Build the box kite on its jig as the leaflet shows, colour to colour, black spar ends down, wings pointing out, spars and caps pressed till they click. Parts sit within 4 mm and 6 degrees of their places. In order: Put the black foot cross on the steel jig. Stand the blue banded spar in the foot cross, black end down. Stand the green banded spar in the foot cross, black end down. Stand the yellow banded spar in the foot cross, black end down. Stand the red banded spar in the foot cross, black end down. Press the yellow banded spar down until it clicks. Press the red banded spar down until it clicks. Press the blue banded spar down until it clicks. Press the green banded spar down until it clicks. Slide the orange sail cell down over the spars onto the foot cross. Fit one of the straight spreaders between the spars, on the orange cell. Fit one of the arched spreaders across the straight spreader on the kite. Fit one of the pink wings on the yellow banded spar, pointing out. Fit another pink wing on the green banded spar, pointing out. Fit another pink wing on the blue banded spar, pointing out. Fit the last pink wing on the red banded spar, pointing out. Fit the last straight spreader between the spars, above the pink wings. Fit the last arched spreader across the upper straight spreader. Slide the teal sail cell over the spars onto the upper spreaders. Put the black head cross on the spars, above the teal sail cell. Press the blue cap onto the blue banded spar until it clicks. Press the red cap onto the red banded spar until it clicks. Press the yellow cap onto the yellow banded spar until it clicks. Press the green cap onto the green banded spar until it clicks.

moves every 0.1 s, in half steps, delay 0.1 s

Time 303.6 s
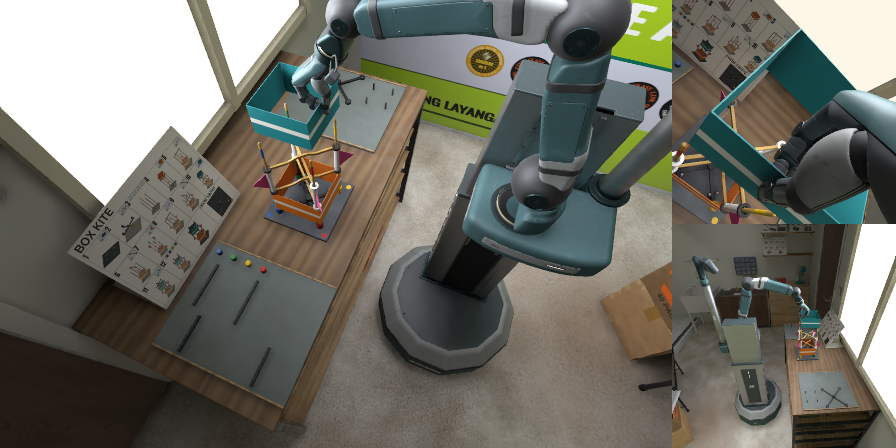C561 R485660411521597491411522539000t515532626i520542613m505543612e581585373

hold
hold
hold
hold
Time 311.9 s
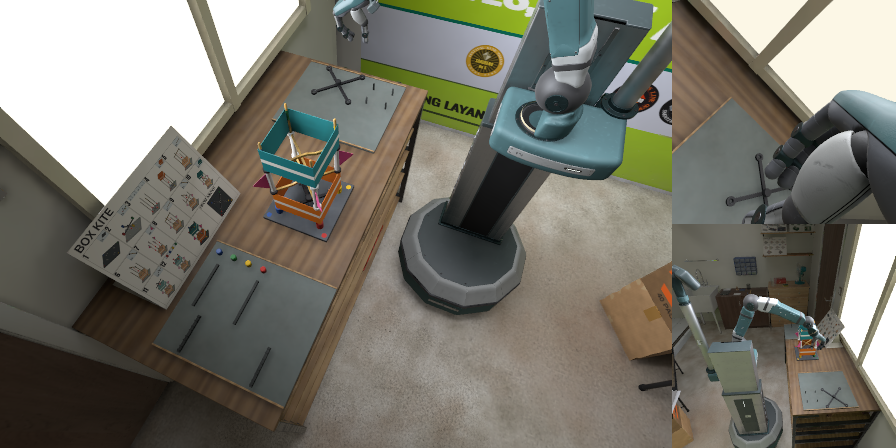C561 R504677495514599501409513538027t515506625i520548621m505549620e597590447

R492546531504500501500i497524505m501493458
R486572550506502502500m501497457
R484588564508502502500i497510501
R484600572508500502500
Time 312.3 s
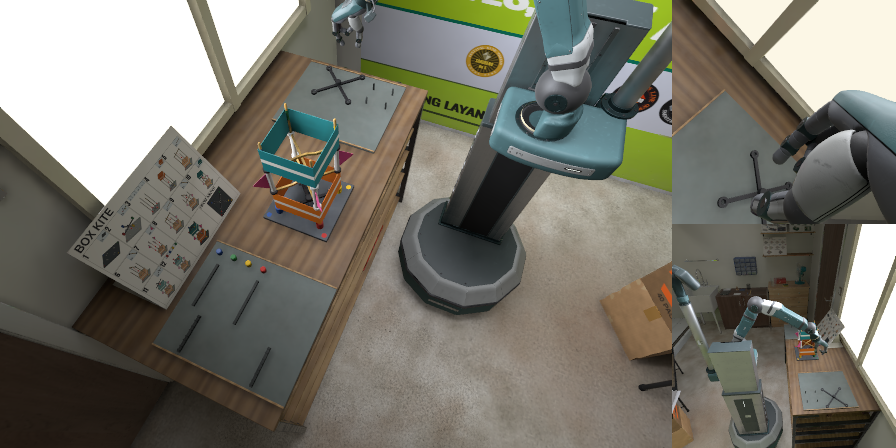C561 R501688502513599504409511539020t515521625i517570626m506542578e592593451

R483604576510500503500m500501499
R482604576510500503500
R484604577510500503500
R485604575511500504500
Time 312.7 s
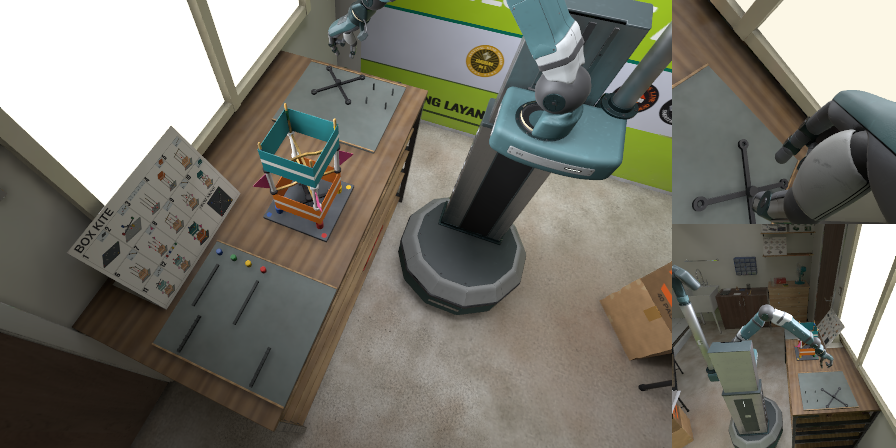C561 R498709518512599509409508540020t515522625i515571626m506544575e581603462

R485606575511500504500
R485606575511500504500
R485604575510500503500
R487598569510498503500
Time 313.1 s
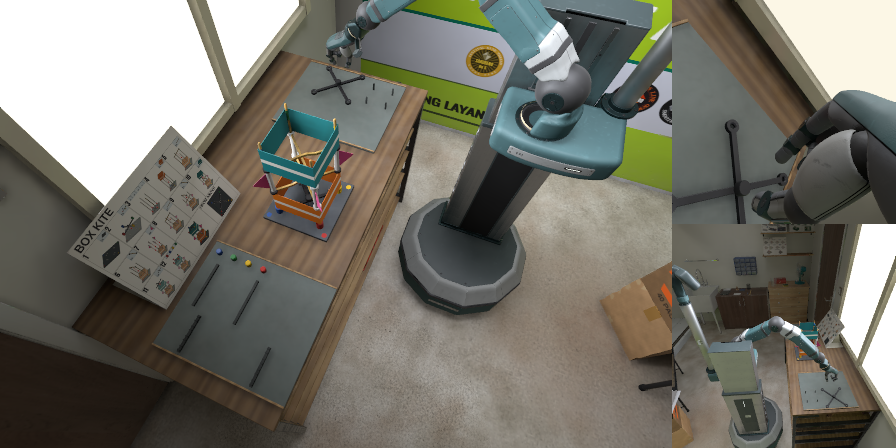C561 R494731534511598516408504540020t515522625i515571626m506544575e571620474

R487592561510498503500
R491574541508498502500
R496552526
R498526512
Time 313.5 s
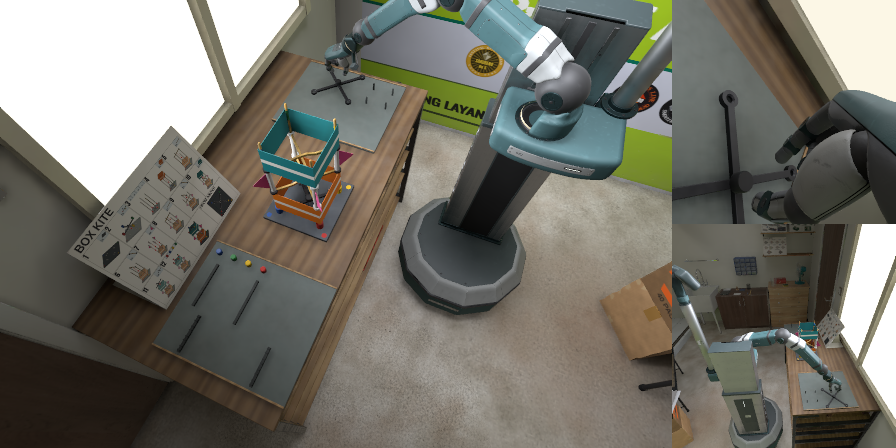C561 R492747544510597520408501539020t515522625i515571626m506544575e566637482

hold
hold
hold
R500518500
R501538498
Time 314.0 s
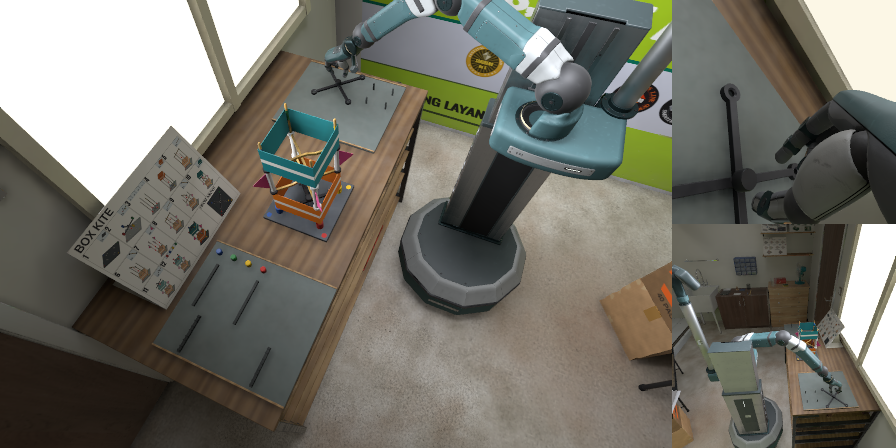C561 R492751546510597521408500539020t515522625i515571626m506544575e565641483

R501544498
R500538500
R500530500
R500524500
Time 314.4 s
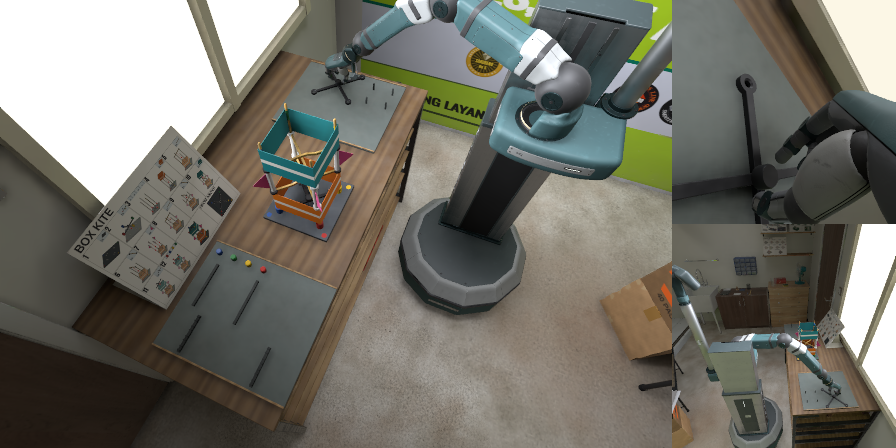C561 R492758545510597521408501539020t515522625i515571626m506544575e564647484

hold
hold
R500500500
hold
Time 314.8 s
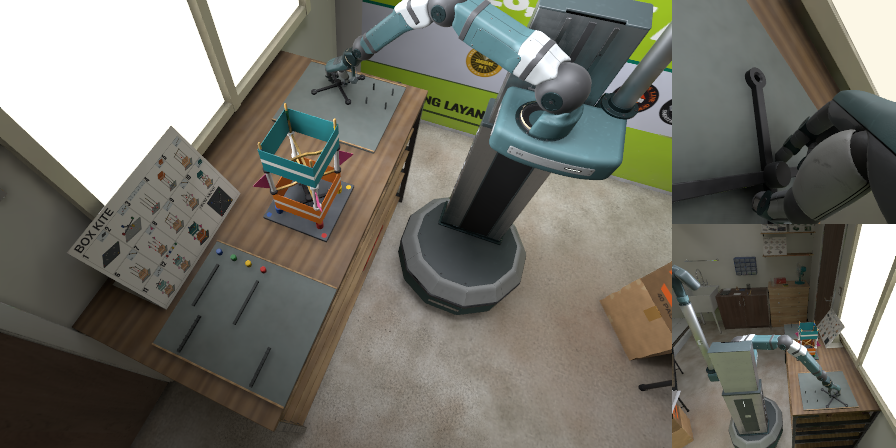C561 R492762546509597521408500539020t515522625i515571626m506544575e564649485

Rt500506500i500494500
hold
Ri500493500
Rt500505500i500493500
Rt500505500i500493500
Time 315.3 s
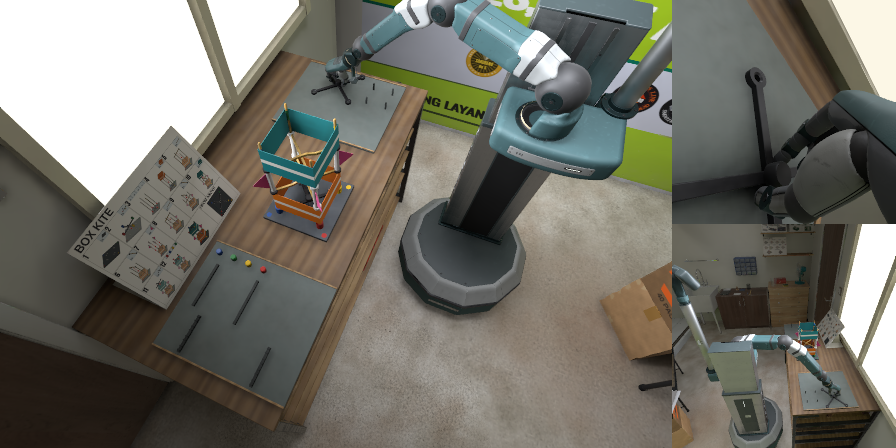C561 R492762546510597521408500539013t515527625i516566626m506544575e564649485

Ri500497500
Rt500506498i501491497m500500499
Rt501514495i502484494m500500497
Rt502520493i504479492
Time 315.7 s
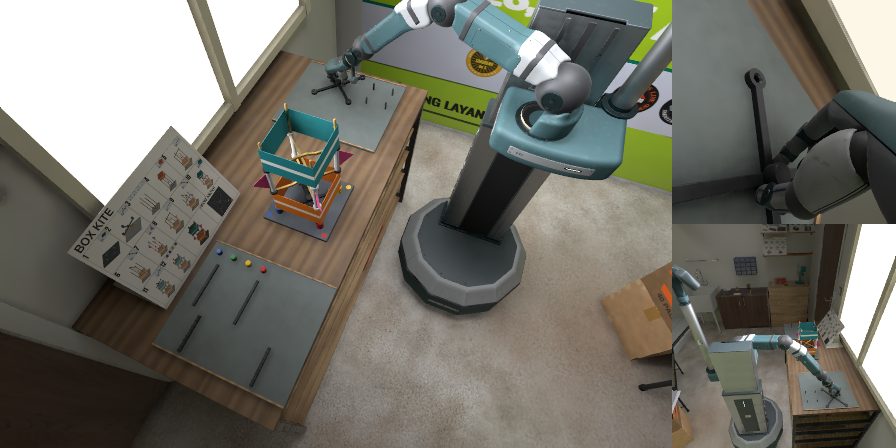C561 R492761545509597521408500539009t515529625i515563627m506544575e564649485

Rm500500497
Rt502521493m500500497
Ri502480492m500500497
Rm500500497
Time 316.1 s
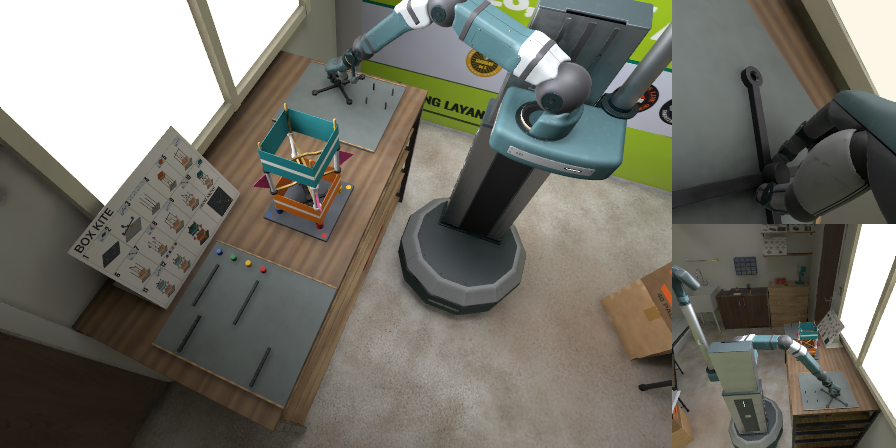C561 R492762546509597521408500539008t516530624i517561626m506544571e564649485

Rm499498496
hold
Rm499497497
Rm500498497
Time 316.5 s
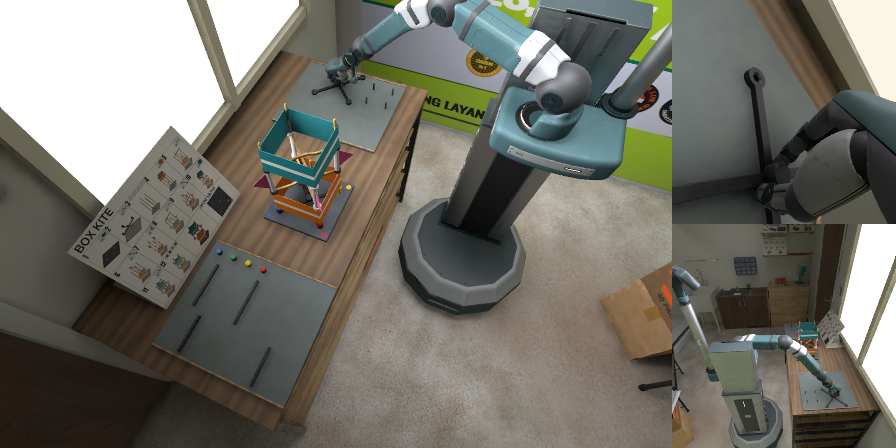C561 R492762546510597521408500539007t515530624i515561626m506543568e564649485

hold
hold
hold
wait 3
R500476500
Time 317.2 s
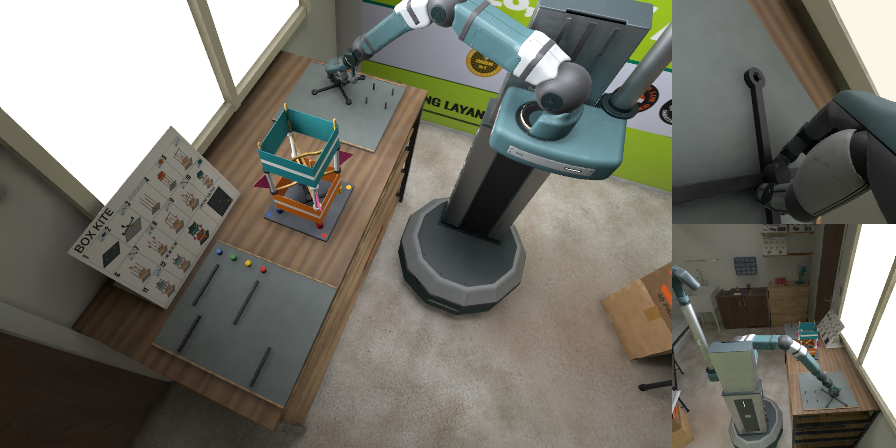C561 R492762546510597521408500539006t515530624i515561626m506541564e563649485

R503450499
R511426493
R519412485
R525396481500500500500
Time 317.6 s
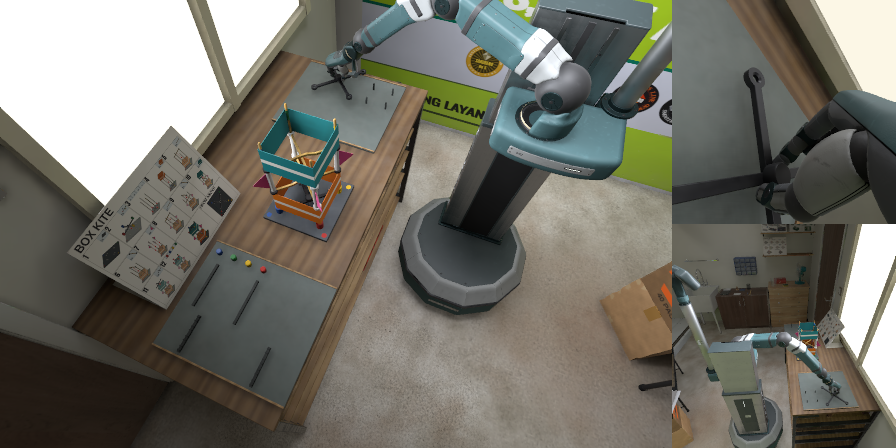C561 R492753545509597521408500539006t515530624i515561626m506541564e565642483

R531384476
R534380473
R536380471
R536380471
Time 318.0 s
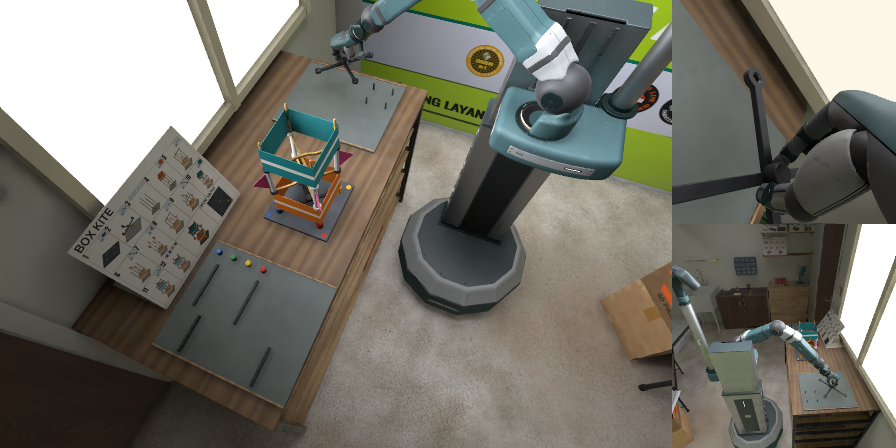C561 R497733541509597522408499539006t515530624i515561626m506541564e573621477

R536380471
R536380473
R536382473
R536382473498502499500
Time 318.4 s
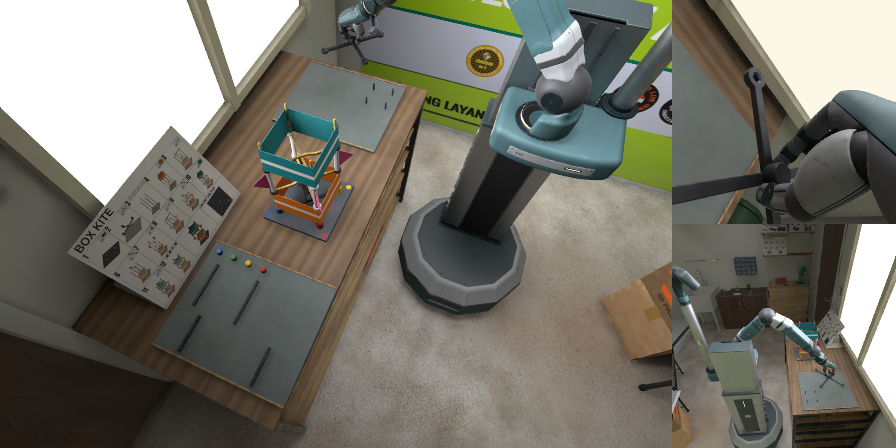C561 R506705534509597522408499539006t515530624i515561626m506541564e584604467

R536382473
R533388475
R528402477
R522426484
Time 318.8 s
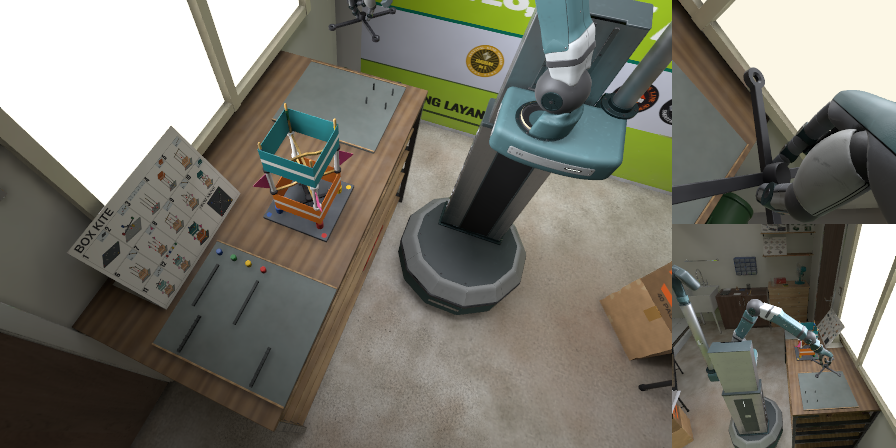C561 R512684529509597522408499540006t515530624i515561626m506541564e597592457

R514450490
R508474496
R503490499
hold
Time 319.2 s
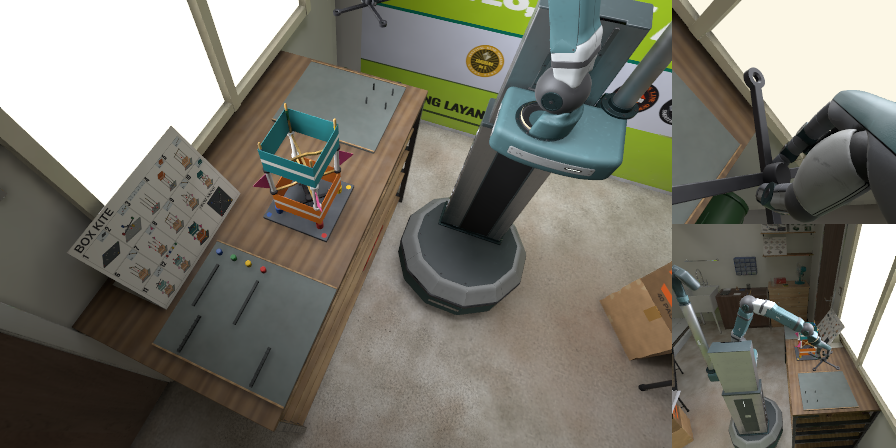C561 R516670526509597521408500540006t515530624i515561626m506541564e602589452

hold
hold
B504500500
B512500500
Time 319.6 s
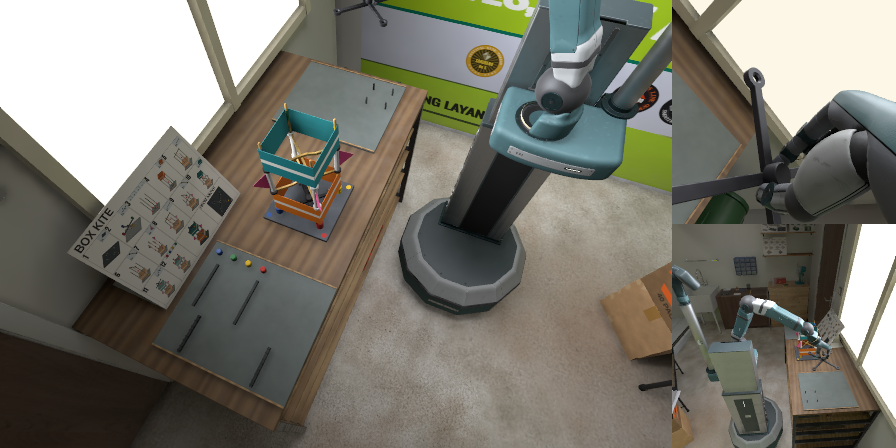C561 R516670526509597521408500540006t515530624i515561626m506541564e602589452

B522500500
B531500500
B539500500
B547500500
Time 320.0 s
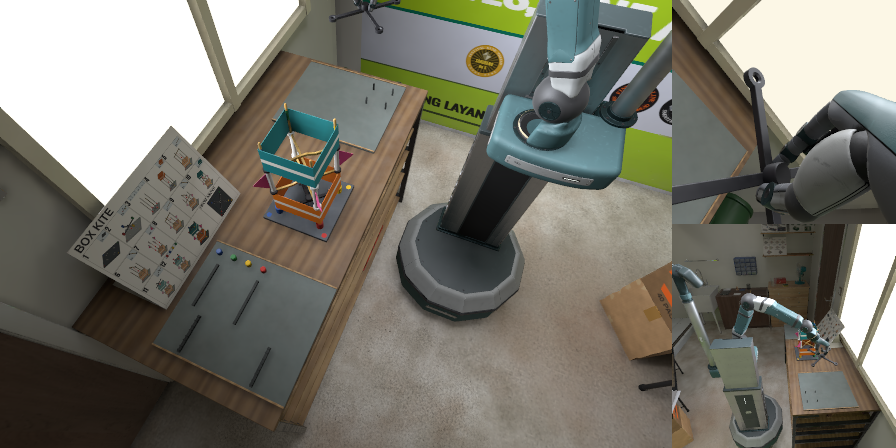C561 R512670516509597521408500540006t515530624i515561626m506541564e599589444

B554500500
B559500500
B564500500
B568500500
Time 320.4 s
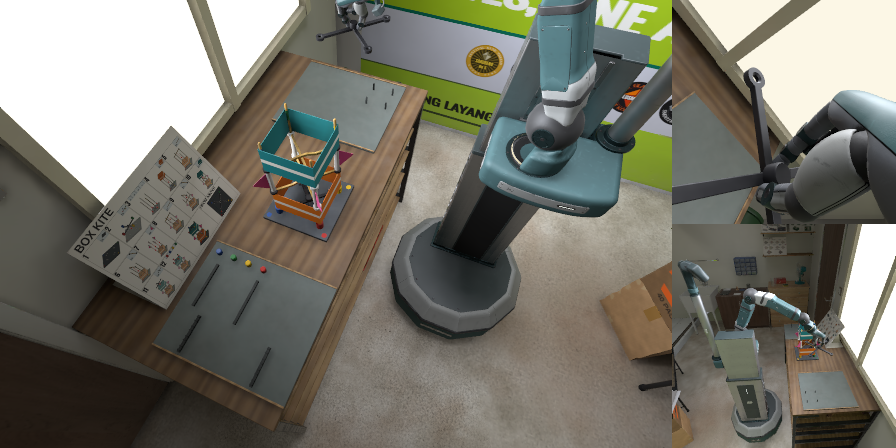C561 R503670495509597521408500540006t515530624i515561626m506541564e591589424

B572500500
B573500500
B573500500
B571500500
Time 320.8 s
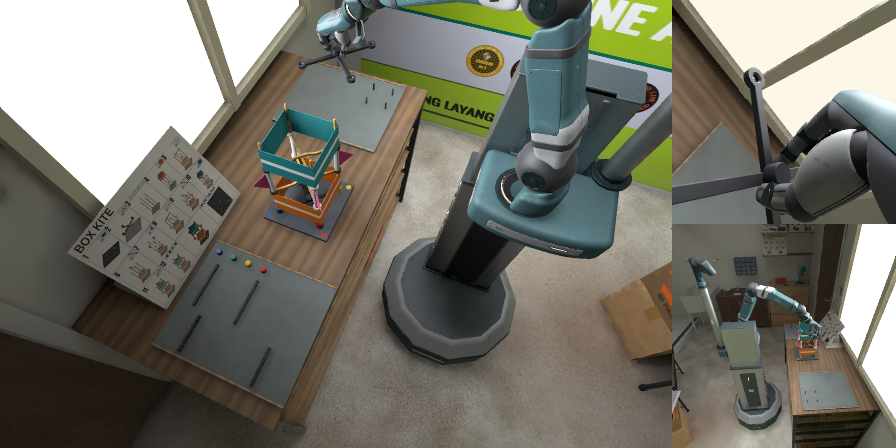C561 R493670471509597521408500540006t515530624i515561626m506541564e579589397

B570500499
B566500499
B562500500
B556500500
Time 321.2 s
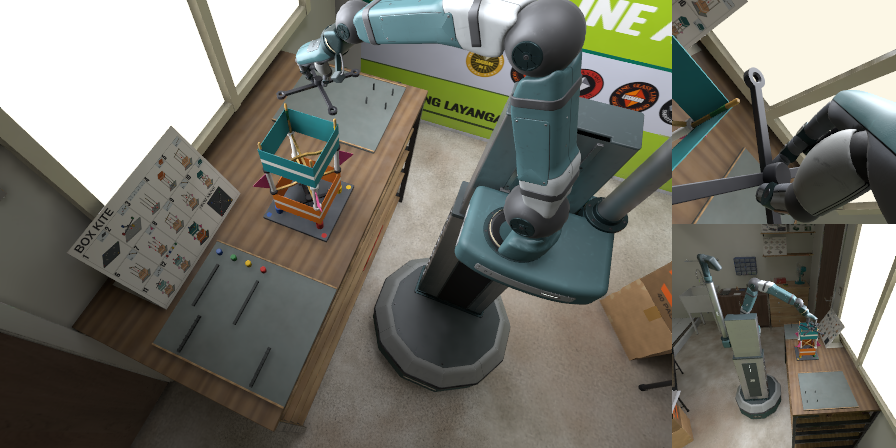C561 R481670441509597521409500540006t515530624i515561626m506541564e568589370

B549500500
B542500500
B534500500
B525500500
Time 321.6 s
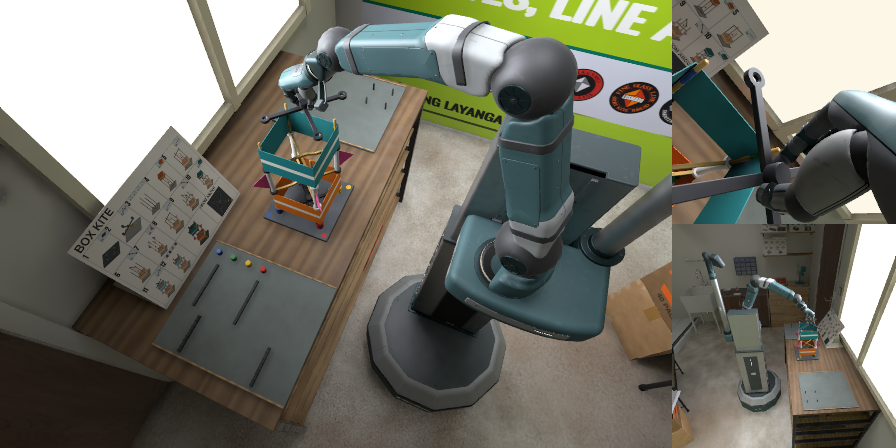C561 R473670423509597521409500540006t515530624i515561626m506541564e560589351

B516500500
B508500500
hold
hold
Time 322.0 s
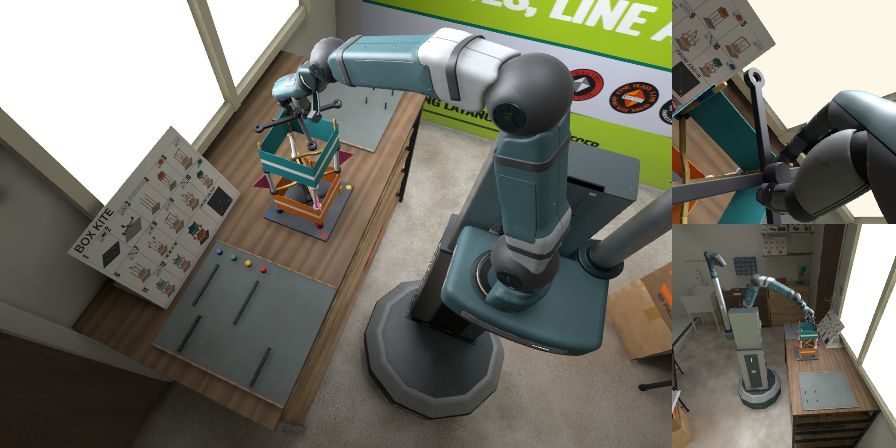C561 R471670417509597521409500540006t515530624i515561626m506541564e557589343

hold
hold
R494510492
R490518486499500502500
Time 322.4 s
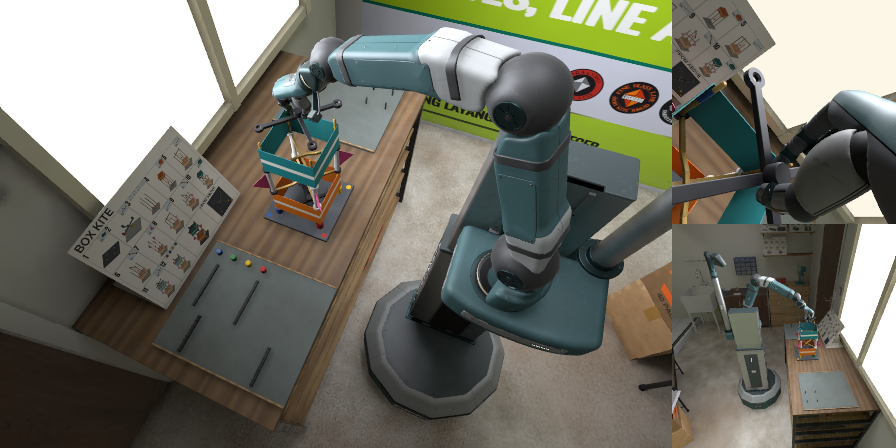C561 R471670417509597521409500540006t515530624i515561626m506541564e557589343

R490522486499500502500
R495518490499500502500
R497512495
R499504497
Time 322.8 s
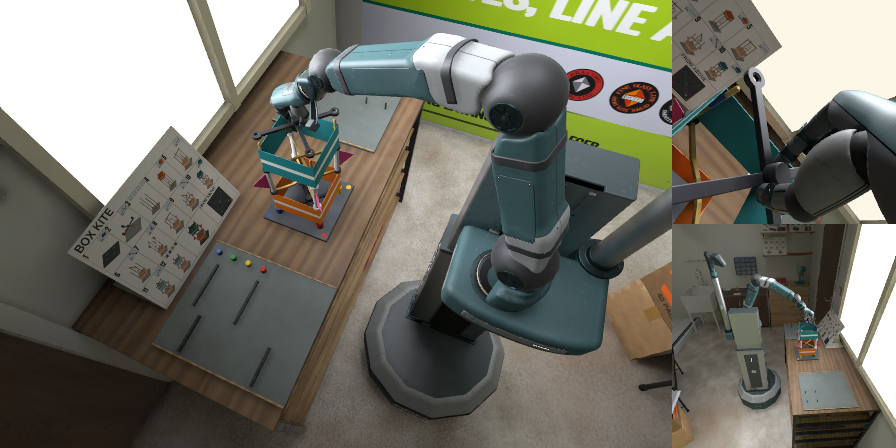C561 R469674415508598521408499540006t515530624i515561626m506541564e556589344

hold
hold
R501510498
R501522498
R500524500
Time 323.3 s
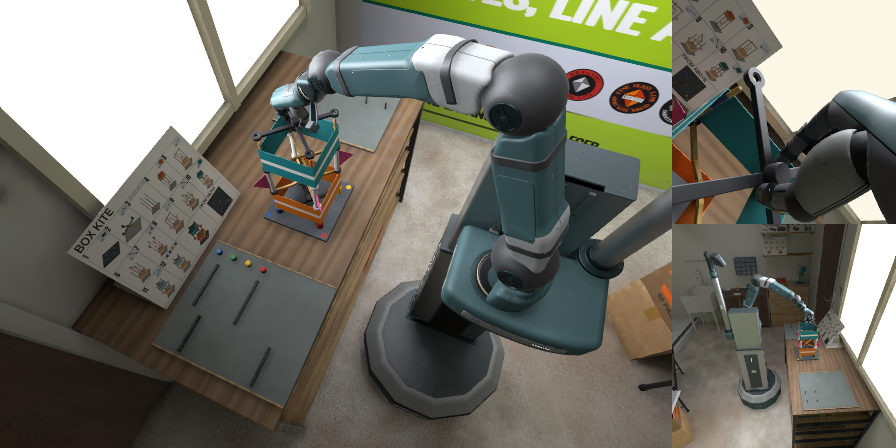C561 R469674415508598521408499540006t515530624i515561626m506541564e556589344

R500518500
R500516500
R501518498
R500522500
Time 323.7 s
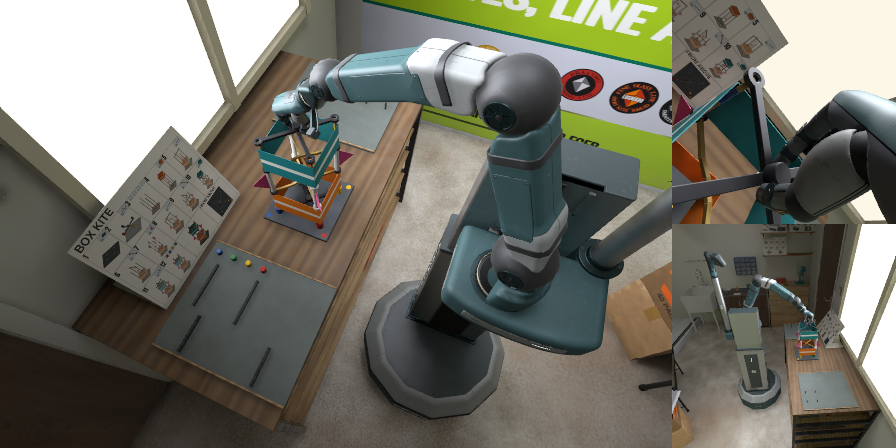C561 R469679415508598520408499540006t515530624i515561626m506541564e554590345

R500522500
R500514500
hold
hold
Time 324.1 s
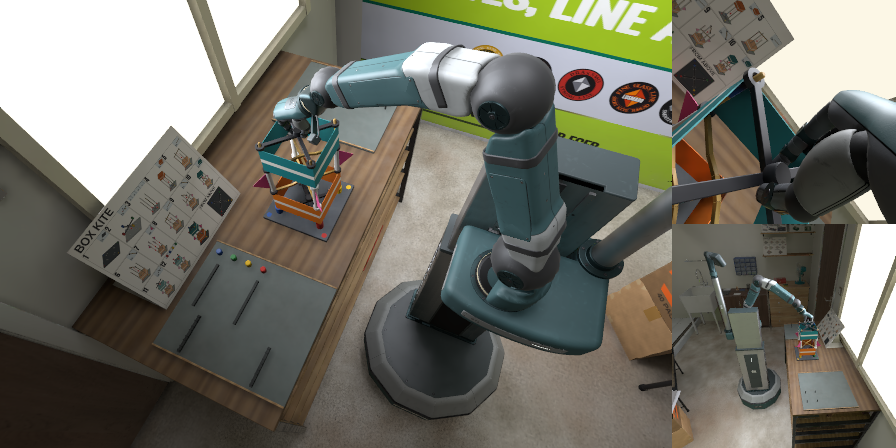C561 R469684415508598520408499540006t515530624i515561626m506541564e553591346

Rt501518495i503483494
R500500500t500507498i501493498
Rt500499500i500501500
Rt500497500i499503500
Rt500495500i499504500
Rt500491500i500510500m500500502
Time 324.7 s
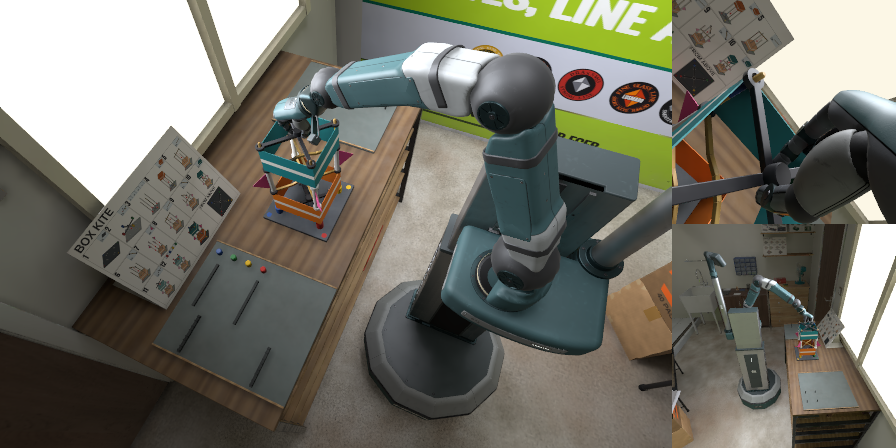C561 R469683415508598521408499540009t515528624i515563626m506541564e553591346

Rt500494500m501501506
Rt500498500i500505500
Rm500501506
Rm500502505
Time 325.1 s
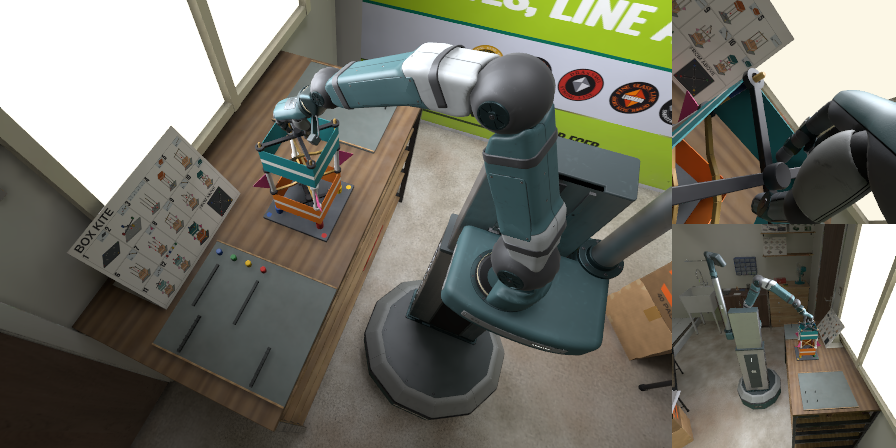C561 R469684415508598521408499540020t515521624i515572626m506541569e553591346

Rm500501503
hold
Rm500501501
hold
Rm500501501
hold
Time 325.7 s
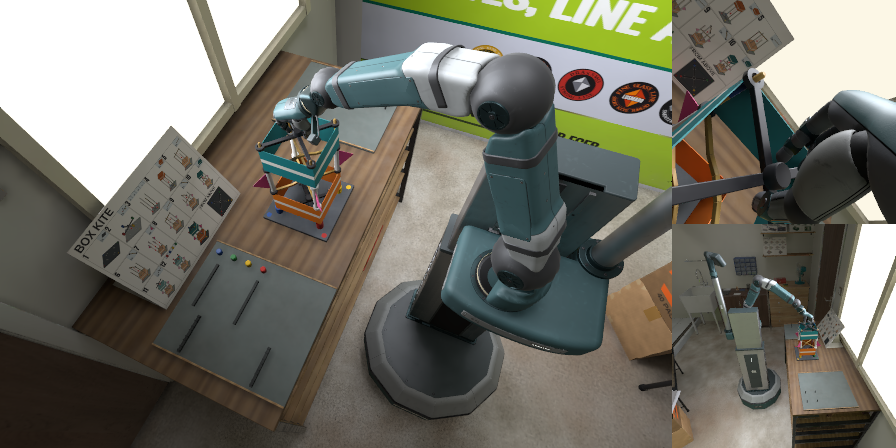C561 R469684415508598521408499540020t515522624i515572626m506543573e553591346

R500484500
R500466500
R500448500
R500442500
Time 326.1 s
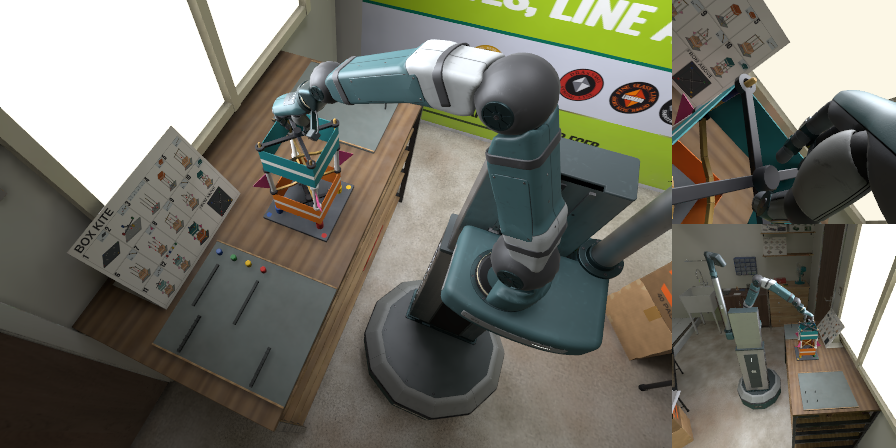C561 R469679415508598521408499540020t515522624i515572626m506543574e554590345

R500446500
R500460500
R500476500
hold
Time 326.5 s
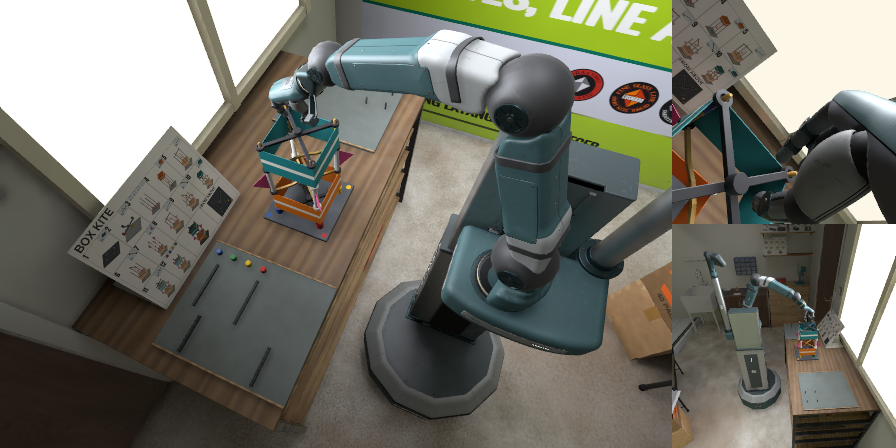C561 R469670415508598521408499540020t515522624i515572626m506543574e557589343

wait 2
Ri500501500m500500501
Rt500494501i501508501m499500508
Rt500482501i503519501m498508528
Rt500472500i506527499m497535546
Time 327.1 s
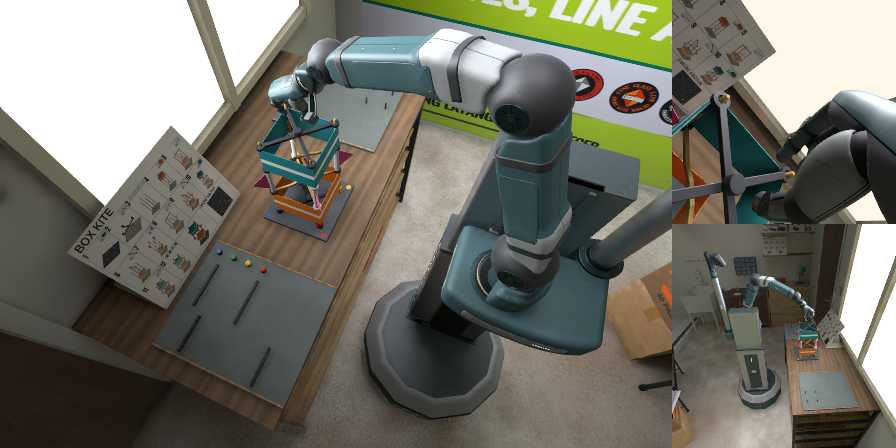C561 R469668415508598521408499540022t515522625i515574626m506543576e557588342

Rt500471498i506522499m499557542
Ri506517497m500548524
Rm503535505
hold
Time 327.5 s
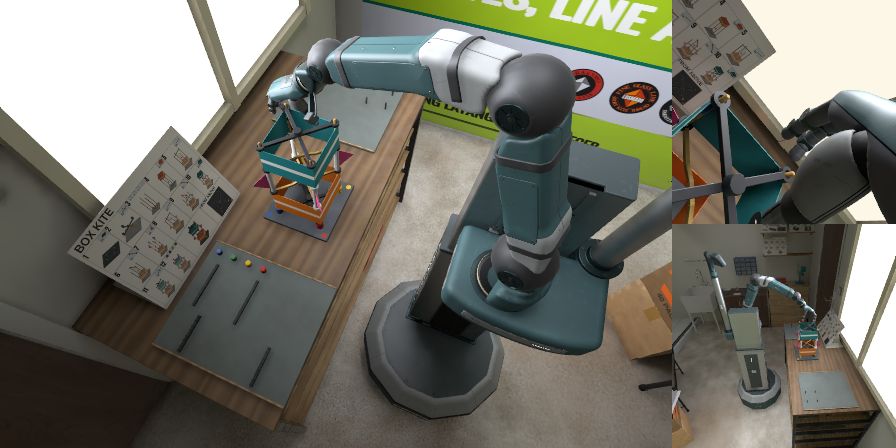C561 R469669415508598520408499540083t515493625i521600626m503583624e557588342

hold
Rm501503500
hold
hold
R481504480497498501500t500514501i500486501m500489500
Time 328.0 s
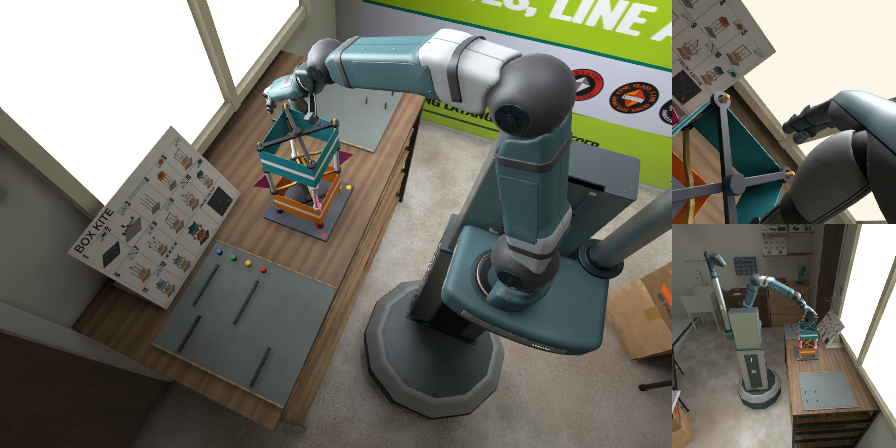C561 R469669415508598521408499540096t515488623i523606624m506607625e557588342

R461508457495496503500t500516501i500484501m500488500
R438520437494492505500t500515501i500486501m500488500
R424532426492492504500t500512500i500488500m500488500
R418552426491492503500t500513500i500487500m500488500
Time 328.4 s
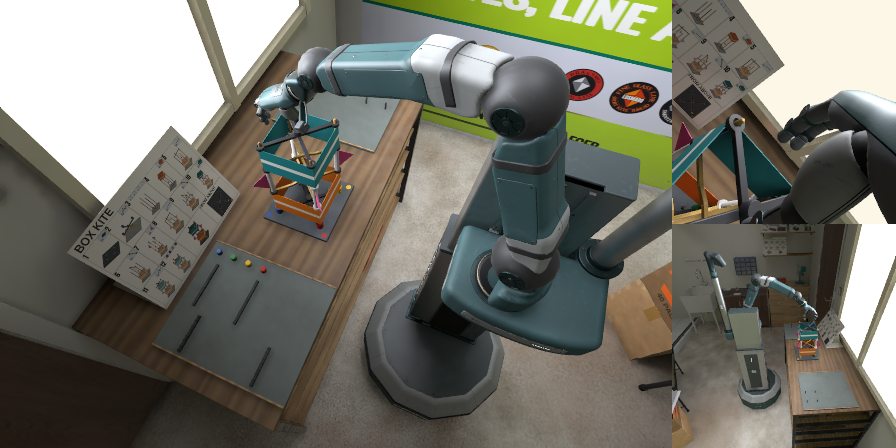C561 R462670407506598518407498537075t515503624i523591625m506595625e554589342

R418568433492494504500t500513500i500489500m500488500
R420586446492496504500t500511500i500488500m500488500
R424596455492498504500t500509500i500488500m500488500
R426604462492498504500t500509500i500489500m500488500
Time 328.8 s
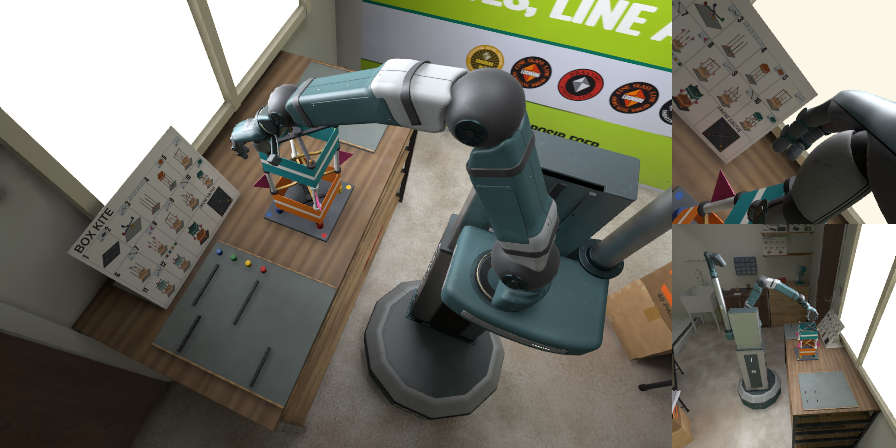C561 R445684394503599512406499533048t515517625i523577625m506581625e543595343

R427608465493498502500t500508500i500495500m500489500
R428610467493498502500t500503500i500497500m500495500
R430610470495500503500i500499500m500499500
R432612470494500505500t501504499i500496499m500498499
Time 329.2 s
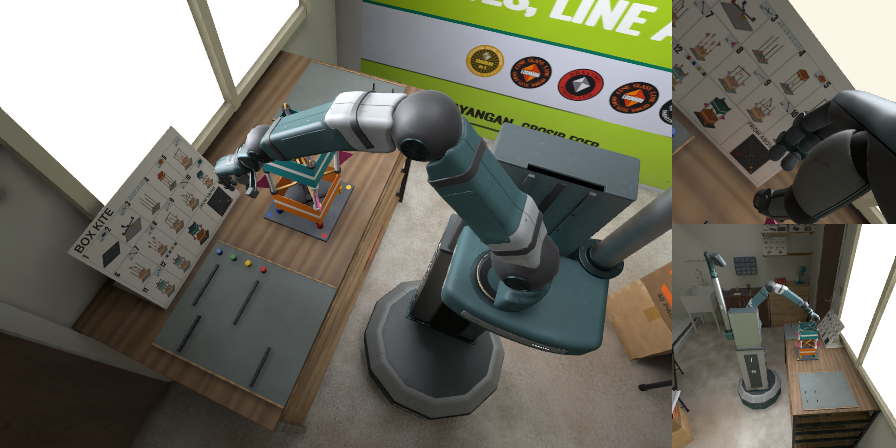C561 R430706387502600507405500532027t515525625i523567625m506568625e526607347

R434612471495500503500t500501500i500499500m500499500
R435614474495500503500t500506499i500498499m500497499
R438614477495500503500t500509498i500496499m500495499
R446606479t499500500i500501500m500499500
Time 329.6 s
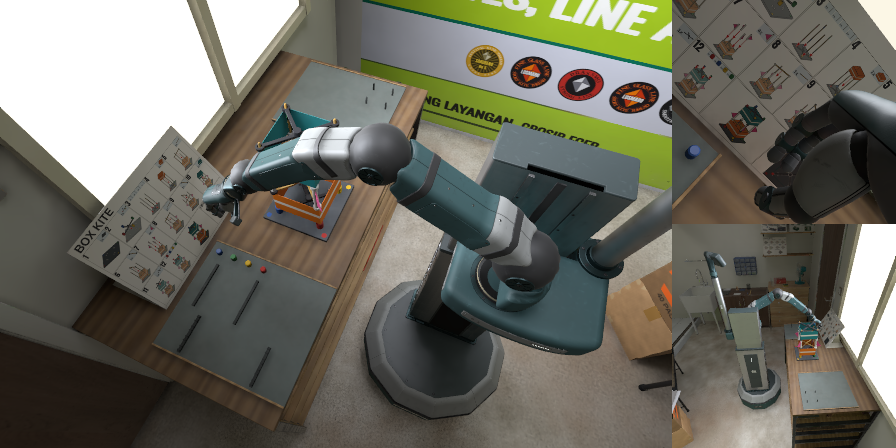C561 R416729381501600503405500532024t515527624i523565625m506567625e512626349

R455594484497500503500t500497501m500501501
R470572489
R481552492
R492528498499500502500
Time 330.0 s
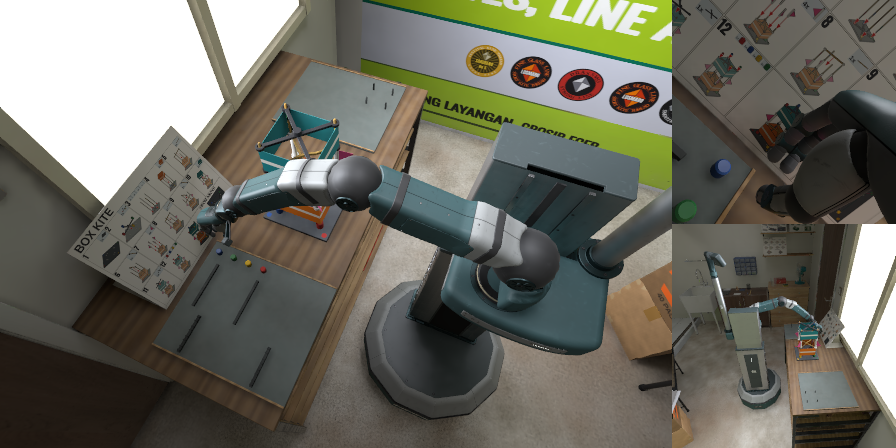C561 R407749378501600500405501532022t515528624i523566625m506566625e503645349

R498510499
hold
R500500500
R499502497
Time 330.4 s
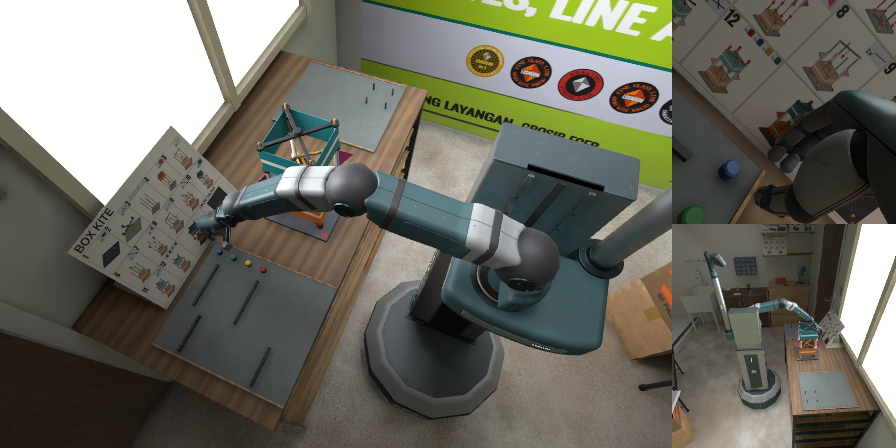C561 R406752377500600500405500532023t515528625i523566625m506566625e503649349

R496514486500498500500
R494526473500496500500
R492532470500494500500
R493530475
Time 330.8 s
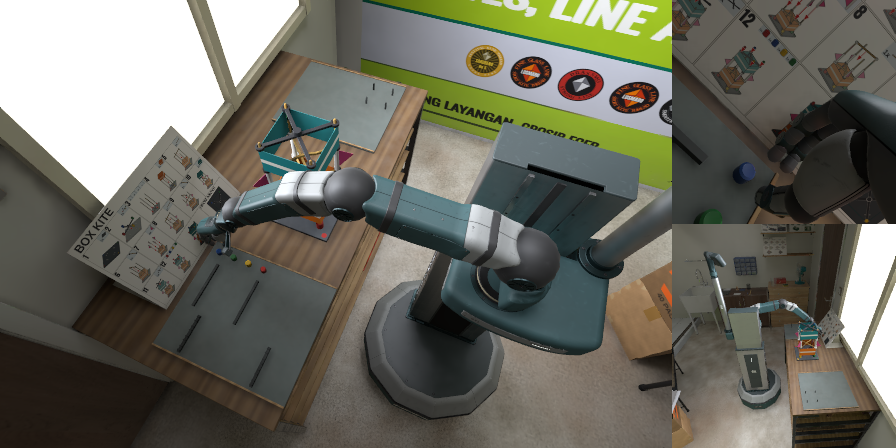C561 R405756374500600500405500530023t515528625i523566625m506566625e502651348

R495526482500498500500
R497520489500498500500
R500514494
hold
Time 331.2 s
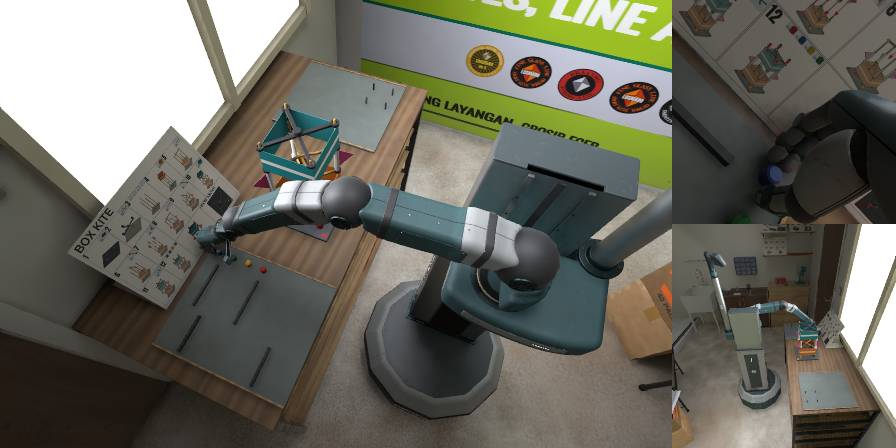C561 R404761370500600500404500528023t515528625i523566625m506566625e500656346

hold
hold
Rt500506500i500496500m500495500
R497500501
Rt500506500m500495500
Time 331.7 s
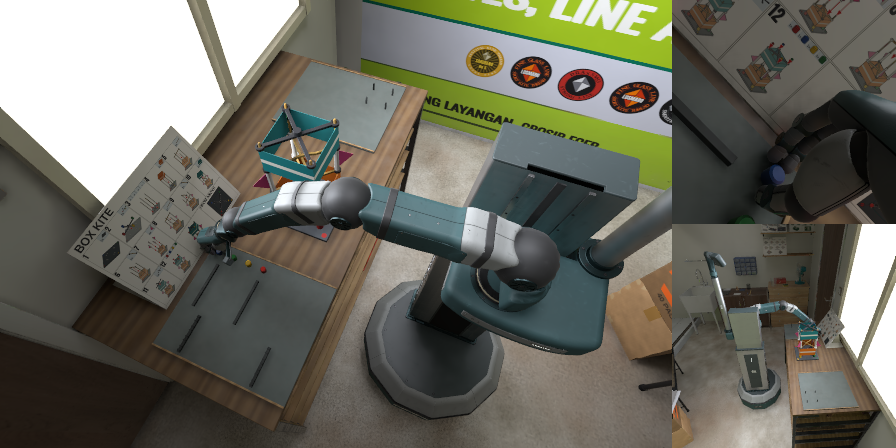C561 R404762370500600500404500528019t515530625i523564625m506564626e500656346

Rt500505500i500496501m500494500
Rt500505500i500496501m500495500
Rt500500499i500495500m500499500
Rt500503499i500498499m500498499
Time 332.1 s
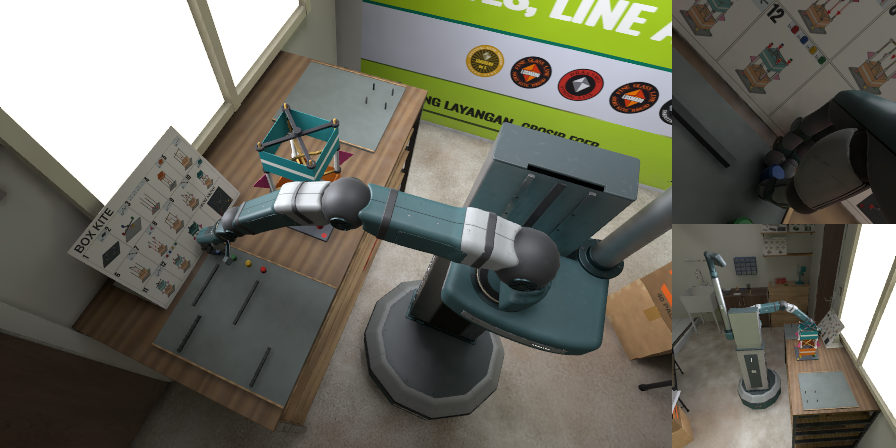C561 R403762370500600500404500528011t515534625i524560626m506559626e500657346

Rt500509497i500496498m500495498
Rt501516496i499495498m500493497
Rt501514496
Rt501512496
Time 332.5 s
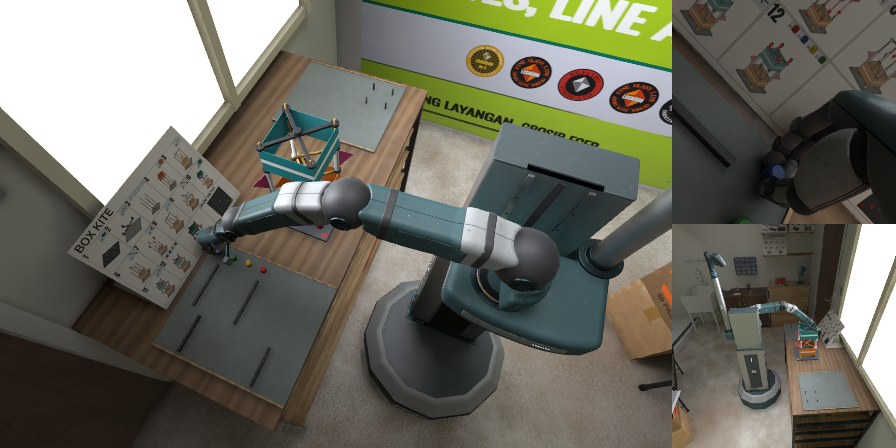C561 R404762370500600500404500528008t515535625i524559625m507559626e500657346

Ri499494498m499494497
hold
hold
hold
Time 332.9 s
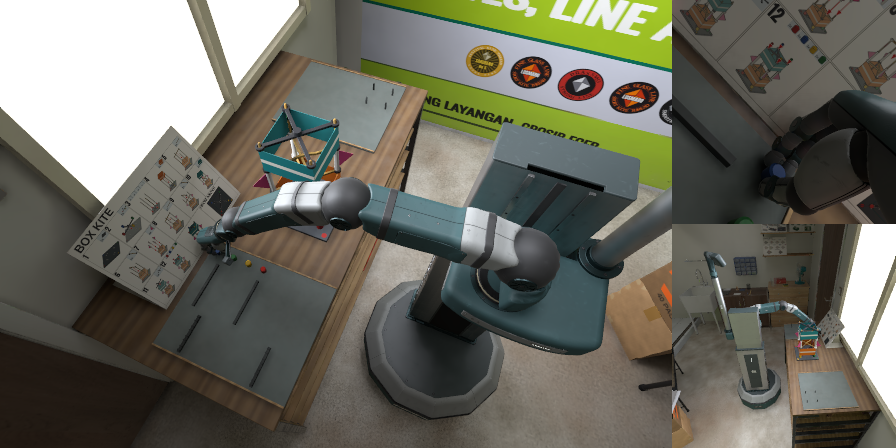C561 R403762370500600500404500528008t516536624i524559625m506558625e500657346

hold
hold
hold
hold
hold
Rm500495498
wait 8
R500476500
R502450501
R514426510500502500500
